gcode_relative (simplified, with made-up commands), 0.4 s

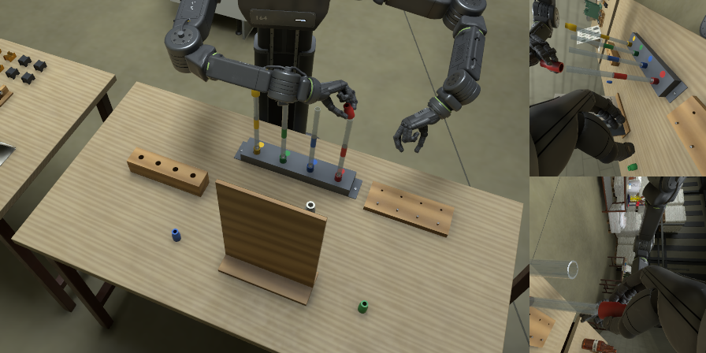R 473 195 339, 28 69 -66, -84 51 18, 18, tips 12 23 104, 19 53 105, 5 53 105, -9 35 47, -18 35 43. L 495 373 232, 54 -2 -84, 4 100 0, 28, tips 13 -19 105, 20 -60 105, 5 -60 106, -8 -34 56, -18 -33 50. Base. Camera 1362 63 1287, -57 -5 -82, -9 100 0

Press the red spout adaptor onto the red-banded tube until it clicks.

T1 G91 G1 X-0.4 Y-0.1 Z-2.8 A0.0 B0.0 C0.0 S2.9
T2 G91 G1 X0.0 Y0.0 Z0.0 A0.0 B0.0 C0.0 S27.9
